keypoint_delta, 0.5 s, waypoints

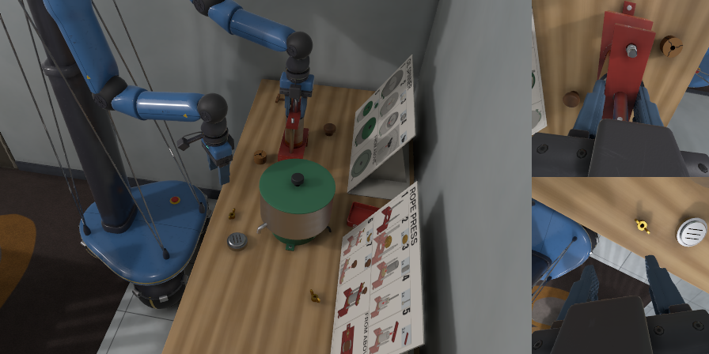R -133 930 942, 0 100 0, 50 0 -87, 58. L 90 885 1166, 0 100 0, -98 0 19, 36. Base. Camera 1083, 0 71 70, 100 0 0

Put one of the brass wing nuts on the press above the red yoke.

R500500500500500500501500500 L499499501484501503519501495 B500500500
